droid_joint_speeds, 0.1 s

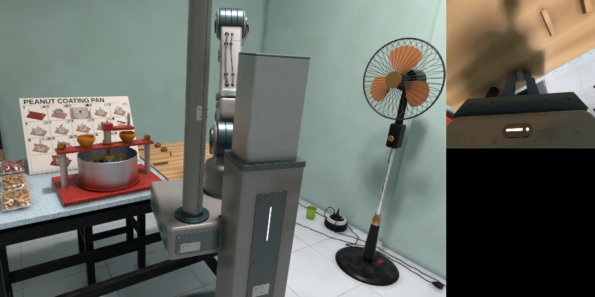R joints 13 24 -5 141 7 16 -10, 360 -100 22, 0 0 -100, -26 -96 0, 21. Torso joints 400. Base. Camera -785 361 489, 89 -36 -29, -35 -93 7

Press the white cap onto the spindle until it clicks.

[-0.10, -0.30, -0.11, 0.00, -0.08, 0.30, 0.07, 0.99, 0.000, 0.000, 0.000, 0.00]
